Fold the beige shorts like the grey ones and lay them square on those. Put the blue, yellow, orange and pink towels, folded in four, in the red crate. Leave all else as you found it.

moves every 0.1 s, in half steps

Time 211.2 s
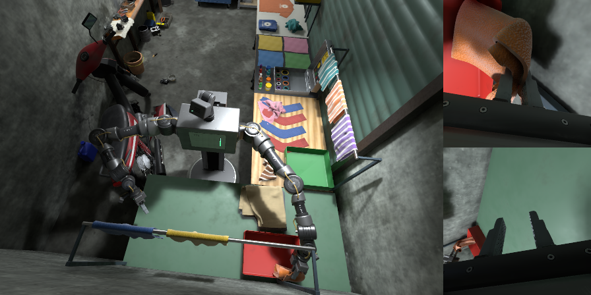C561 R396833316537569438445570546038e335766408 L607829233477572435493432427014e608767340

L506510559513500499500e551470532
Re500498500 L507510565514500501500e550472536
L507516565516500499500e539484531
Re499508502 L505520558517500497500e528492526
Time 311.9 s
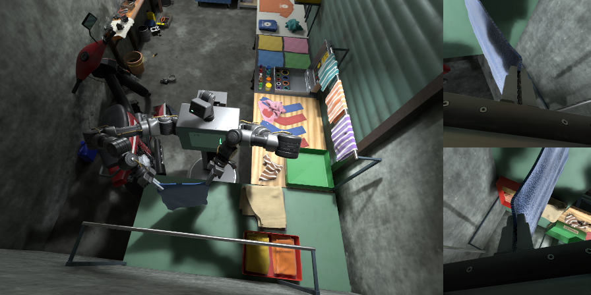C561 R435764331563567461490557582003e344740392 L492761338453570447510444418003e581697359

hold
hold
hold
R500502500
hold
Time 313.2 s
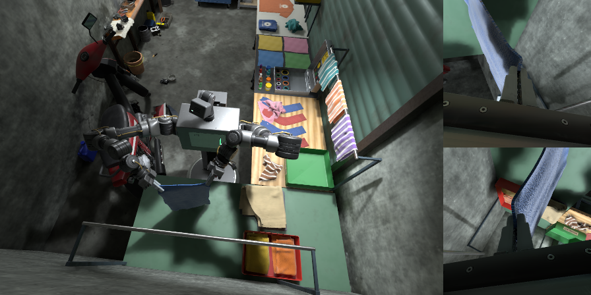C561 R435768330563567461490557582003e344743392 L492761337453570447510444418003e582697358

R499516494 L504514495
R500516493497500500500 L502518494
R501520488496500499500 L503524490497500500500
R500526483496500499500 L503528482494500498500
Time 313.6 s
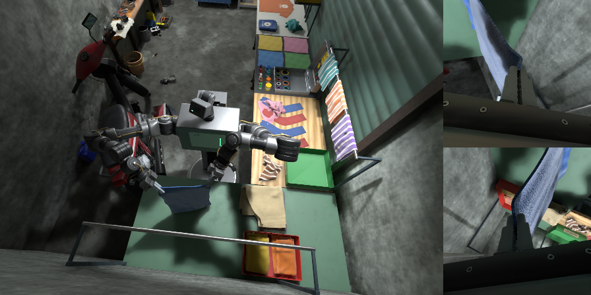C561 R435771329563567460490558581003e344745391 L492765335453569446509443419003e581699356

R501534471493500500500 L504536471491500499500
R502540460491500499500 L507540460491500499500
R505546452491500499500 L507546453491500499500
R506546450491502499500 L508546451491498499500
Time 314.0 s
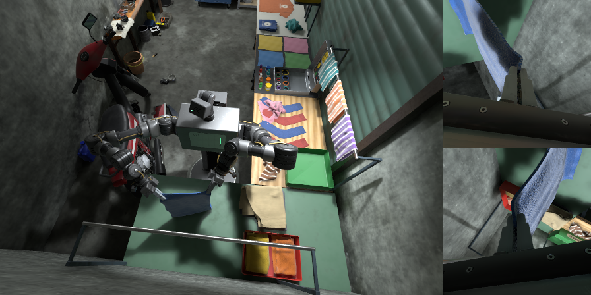C561 R436779322563564457490562578003e344750388 L493773328453567442508438422003e579706349

R505548452488502499500 L508548451490498500500
R504548454488500499500 L507546453490500500500
R504548454488500499500 L507548453488500499500
R505548449488500499500e509528481 L508550451488500499500e504554468
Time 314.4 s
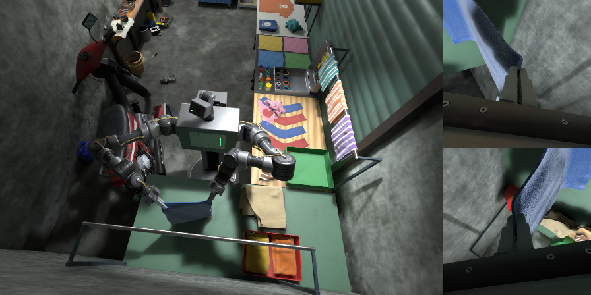C561 R437788313564561453491567574003e346757384 L494781319454563438509434426003e579717341

R505550449488500499500 L509552450488500499500
R504548451488500499500 L508550451490500500500
R505548452491502499500 L508548451491500499500
R505548452491502499500 L508548451491498499500
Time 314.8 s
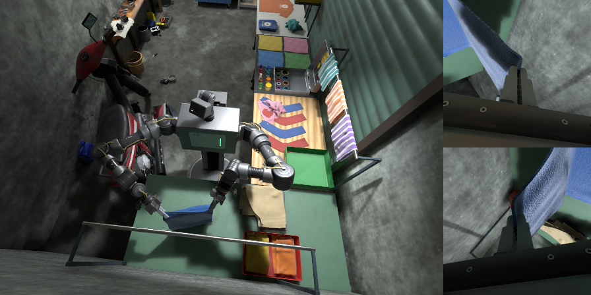C561 R438799302564556448492572568003e348763380 L495793308454559434508428431003e582730335

R505548452493500500500 L508548451491498499500
R504550451493500500500 L505548452493500500500
R504548451493500500500 L506546450493500500500
R506548450493502500500 L508546451493500500500
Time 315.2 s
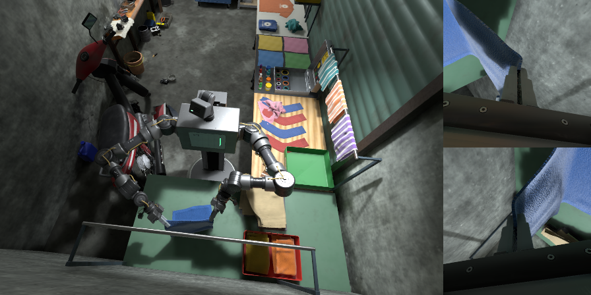C561 R439808293565554446492575566003e352770375 L496802299455556431507425434003e587745332

R506546450493502500500 L508546451493500500500
R505544452493500500500 L507546453493500500500e528566503
R504536461494500498500 L507538460
R501526471496500499500e515516486 L506528472494500501500
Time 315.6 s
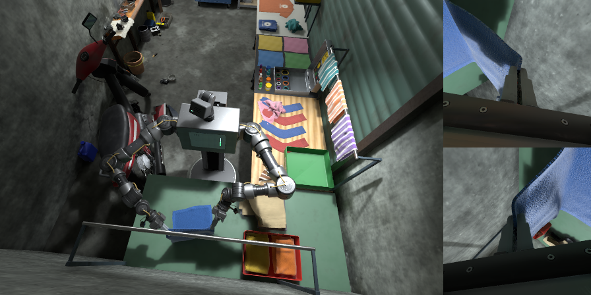C561 R441819282565551444492578562003e356777370 L498812289455554429507422437003e592758332

R499512484e508506493 L503512485
Re501498498
hold
R499498502
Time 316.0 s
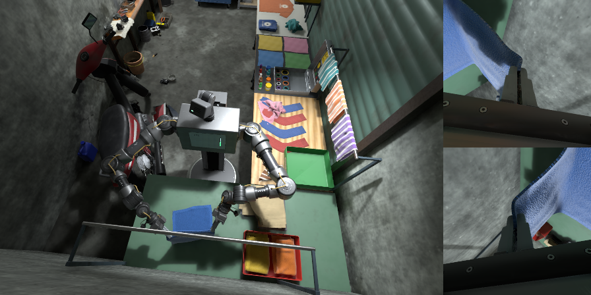C561 R441820280565551443492579561003e357777369 L498814287455552428507421439003e593762332

hold
hold
hold
hold
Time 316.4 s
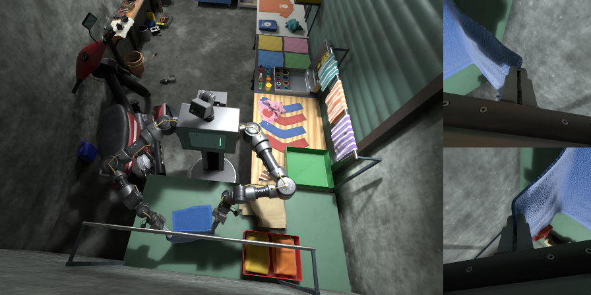C561 R441820280565551443492579561003e357777369 L498814287455552428507421439003e593762332

hold
hold
hold
hold
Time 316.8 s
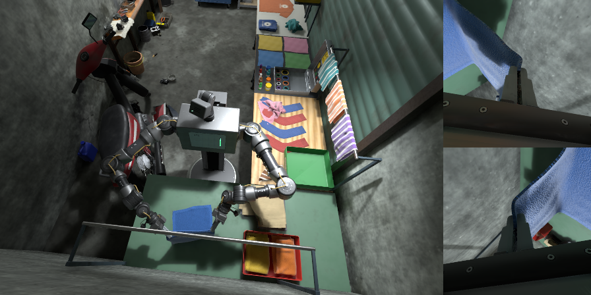C561 R441820280565551443492579561003e357777369 L498814287455552428507421439003e593762332

hold
hold
hold
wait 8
R498510506 L499508509503500500500
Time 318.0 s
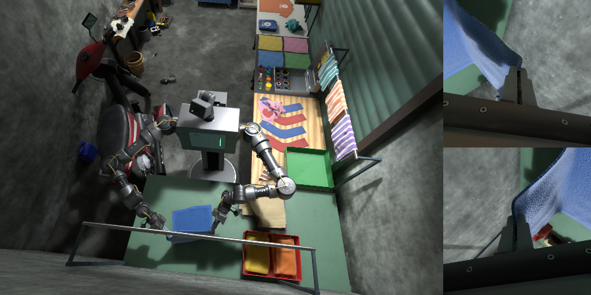C561 R441820280565551443492579561003e357777369 L498814287455552428507421439003e593762332

R496522512504500501500 L496520519506500499500
R494534522509500501500 L494532532509500501500
R492542529512500501500 L492538541510498503500
R492544534512500501500 L491544546510498500500
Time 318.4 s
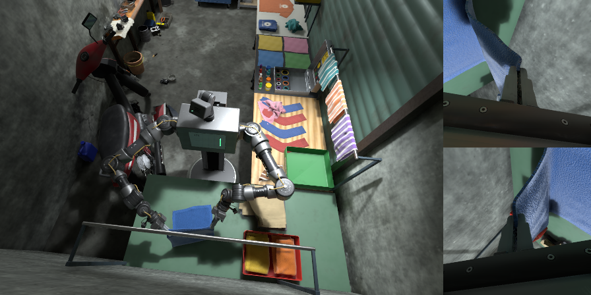C561 R440827284564554446492575565003e356779370 L497819293454556431508425434003e591764331

R491542536509498501500 L491546546510498500500
R492540539509498501500 L491546546510498500500
R493538540509498501500 L493544547509498501500e478514494
R493536540509498501500 L493544547509498501500e477516491
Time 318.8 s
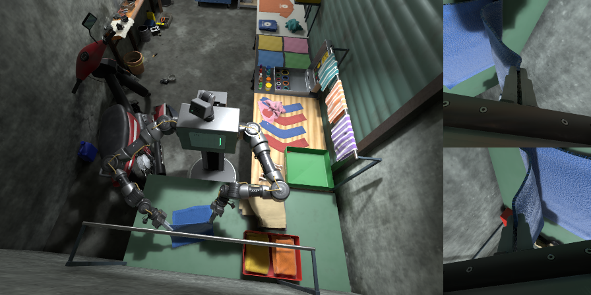C561 R439834291564557450491571569003e354782373 L495828301455560434509429430003e587768330

R492536539509496501500 L493544544509498501500
R492538539509496501500 L493546544510496500500
R493538537510498500500 L493546544510496500500
R493538537512498501500 L493546544510498500500
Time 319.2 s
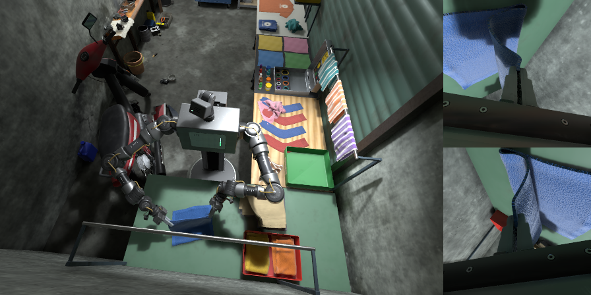C561 R437842299565561455489567573003e352784377 L493837310456563436511434426003e580773328

R492536534510498503500 L493546544509498501500
R494536532509498501500 L495546544509498501500
R494538532509498501500e496506509 L495548544510498503500
R493538530509498501500e496504505 L494548542510498503500e489538505
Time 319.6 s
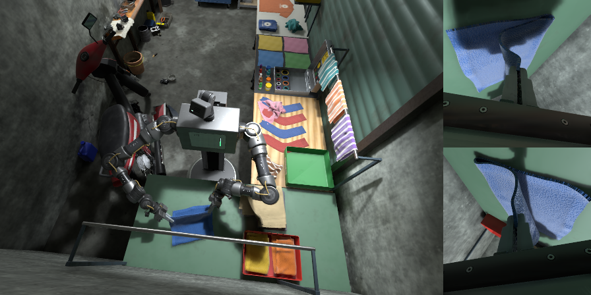C561 R436851306565565460487561578003e351786379 L492848320456568441513440421003e576781328

R494540528510498503500 L493548540509498501500
R496542526510498503500 L496550539510498500500
R495542524509498501500 L497550535510498500500
R497536518507498500500 L499544529507498500500
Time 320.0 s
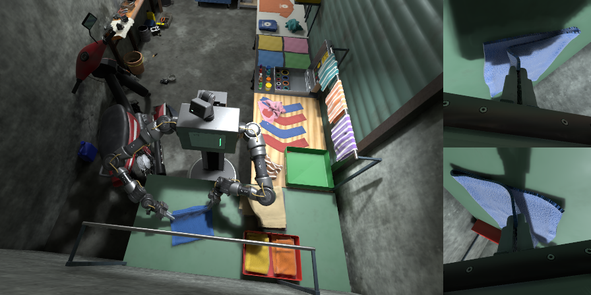C561 R435858311565568465485556581003e351788380 L490857327456571444515444418003e574789330

R499524512506498502500 L500532520504498501500
R500512507 L502516511
R499504502 L502506504502500501500
hold
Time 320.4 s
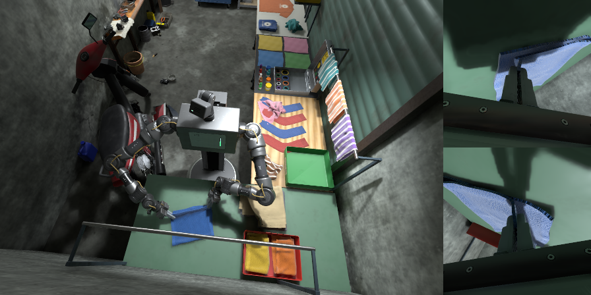C561 R435863314564570468484553583003e352790379 L490862331456572446516447417003e576795332

hold
hold
R503500502 L506500502
R506502505 L510502507
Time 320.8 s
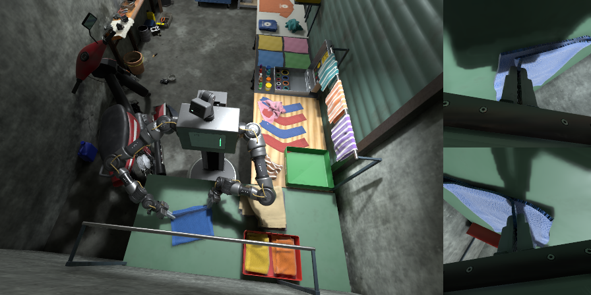C561 R435863314564570468484553583003e352790379 L490863331456572446516447417003e576795332

R512502507 L515504511
R513502509500500500510 L516506512500500500510
R509502509500500500504 L513504509500500500504
R504502508500500500507 L507502508500500500508
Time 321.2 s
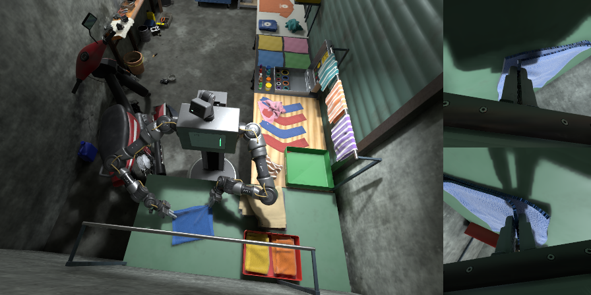C561 R437864315564570468484553583013e352791379 L493864333456572446516447417003e580797333

R502502507 L501500506
R501502506500500500507 L499502504500500500511
L499500504
R499498504500500500506 L501500506500500500507
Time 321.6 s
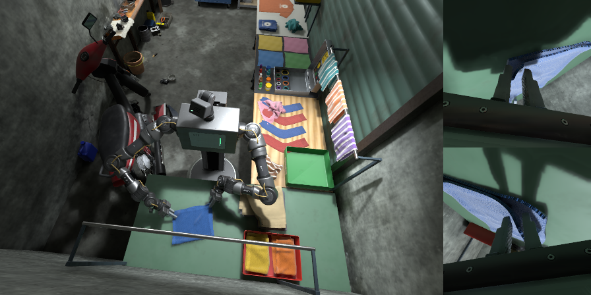C561 R437864316564570468484553583017e352791380 L493864334456572446516447417017e580798334

R495494506504500501500 L502494507504500501500
R491490509509500501505 L506490509509500501505
R488482506512500504500 L510480510514500501500
R488474503515502506504 L514476505517498500503
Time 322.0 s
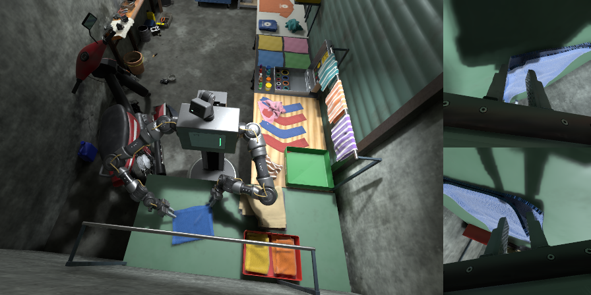C561 R435862318563572472483549586028e351789380 L494862336455574450516452414029e578793331

R488462496520502510500 L517464497521496495500
R488456489522504514500 L517458490525496493500
R489456485518504513500 L517456487523496492500
R492464487515502511500 L514464488516496495500
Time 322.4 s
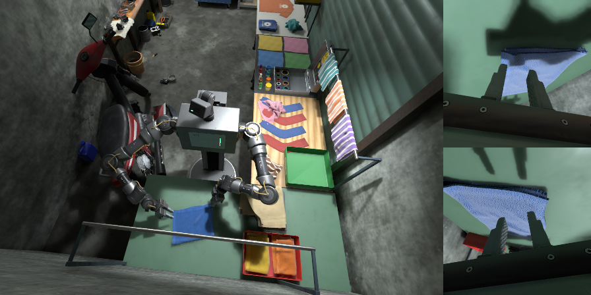C561 R433854316557580480482535592032e353781374 L497854335459583462517466408032e575776327

R496478492 L508478493510498497500
hold
hold
hold
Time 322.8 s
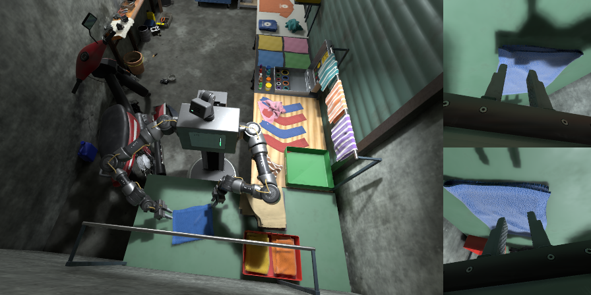C561 R432851315555582483482531593032e355778372 L498851334461585465518469406032e576771327

R500500500
R502500501499500502503
R508500503496494505500e505492494 L501500496498504499500
R516502505494486505500e509490487 L500502490498510496503
